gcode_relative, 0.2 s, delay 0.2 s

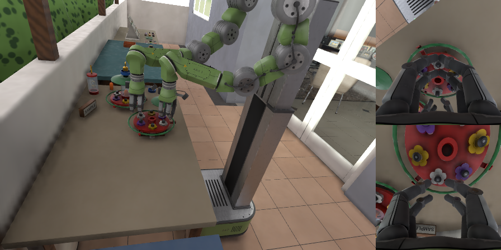R 562 -28 100, 0 0 -100, 17 99 0, 26, tips 18 -21 147, 18 21 147, -18 20 146, -18 -20 146. L 423 46 109, -4 -6 -100, 49 87 -7, 0, tips 18 6 146, 18 -7 146, -18 -6 145, -18 7 146. Base. Camera 544 878 611, -22 -81 -54, -97 18 13

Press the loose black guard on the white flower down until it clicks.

T1 G91 G1 X-0.4 Y-0.4 Z1.3 A-0.2 B-0.4 C8.2 S8.2
T1 M100 (thumb) 0.0 3.3 0.3
T1 M100 (index) 0.0 -2.9 0.3
T1 M100 (middle) 0.0 -2.9 0.0
T1 M100 (ring) 0.0 2.8 0.0
